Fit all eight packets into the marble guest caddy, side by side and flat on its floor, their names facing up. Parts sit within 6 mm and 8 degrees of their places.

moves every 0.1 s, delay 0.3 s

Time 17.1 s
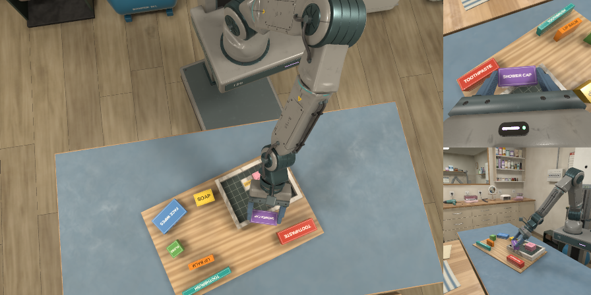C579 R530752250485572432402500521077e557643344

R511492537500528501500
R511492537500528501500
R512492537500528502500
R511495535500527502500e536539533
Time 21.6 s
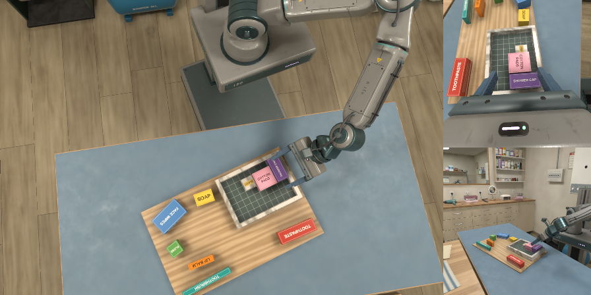C579 R543749277437571469456500590083e601676372

R517515449499501500500
R515514453500501500500
R513513460500501500500e489527465
R509511471499501500500
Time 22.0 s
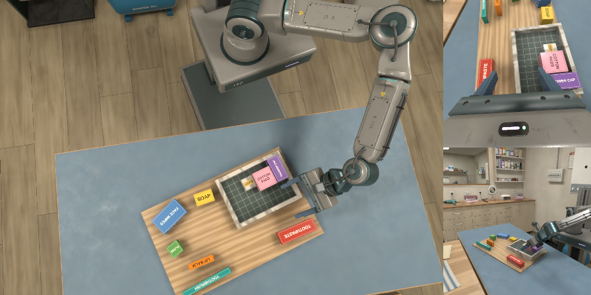C579 R551754254436571471459500591083e599688352

R506510482
R503506491
hold
hold
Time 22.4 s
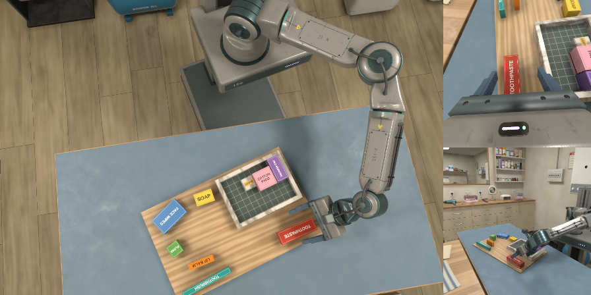C579 R556759239435570472461500592083e595697340

hold
hold
R499502500
R499505499
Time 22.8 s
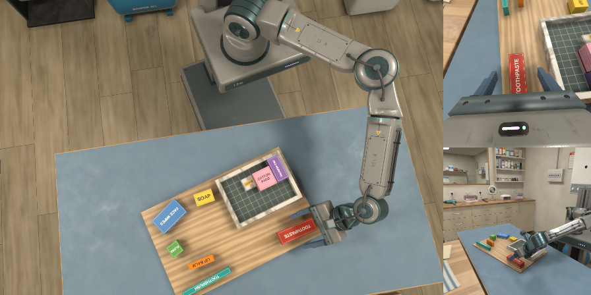C579 R557760238435570472460500592083e595697340

R499506499
R499506499
R498505500
R498505500
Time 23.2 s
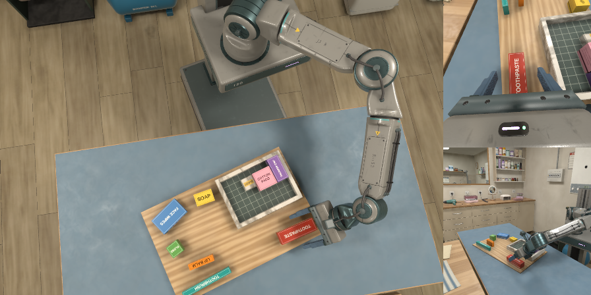C579 R556762238435570472460500592083e595698339

R498505499
R499506499
R499506499
hold
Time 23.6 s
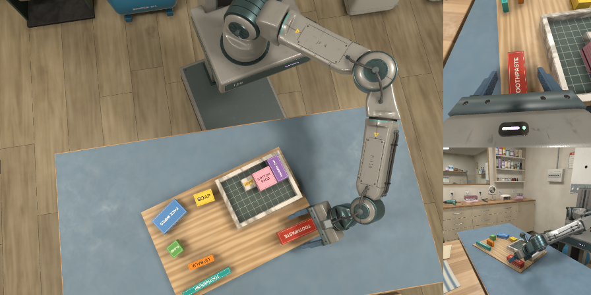C579 R556764237435570472460500592083e595699339

R499501500
hold
hold
R500500500500500500460
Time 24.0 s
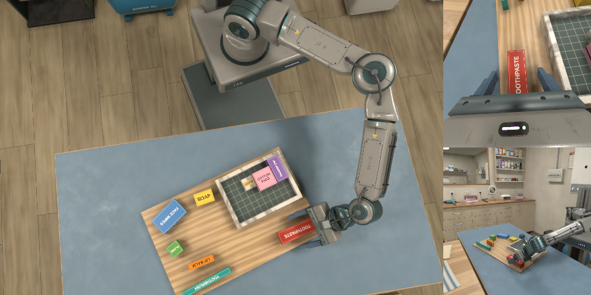C579 R555766237435570471460500592083e595700338

R500500500500500500460
R500500500500500500466
hold
R500499500
R498492501500499500500
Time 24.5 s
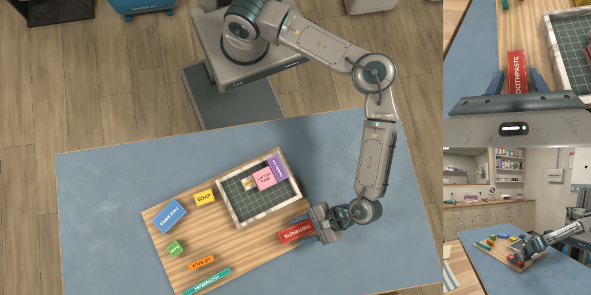C579 R555766237435570471460500592038e595700338

R496483502500496500497
R488478504500488500500
R479478506500480500497e502461522
R474483510500475500497e497453523
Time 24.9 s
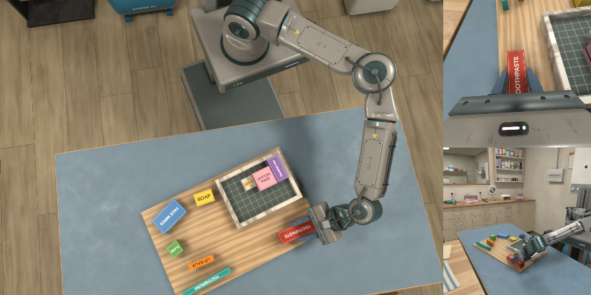C579 R555764237435570471459500591038e595697340

R473488511500473500500
R474492511500473500500
R474493511500473500500
R474493511500473500500
